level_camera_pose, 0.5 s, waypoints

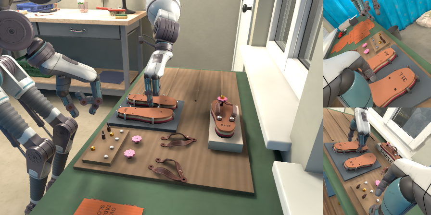R -211 328 607, 0 100 0, 95 0 32, 12, tips 22 35 153, 23 81 155, 8 55 93. L -28 410 861, 0 100 -1, 21 1 98, 47, tips 21 -12 154, 22 -104 155, 9 -54 91. Base. Camera 464, 0 47 88, 100 0 0
R447582402500600500595500532012t500500500i500500500m500500500 L493603465500600499521501598047t500500500i500500500m500500500 B500500500

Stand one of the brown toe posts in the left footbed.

R450586406500600500595500531012 L493598465500600499521501598048m500500502
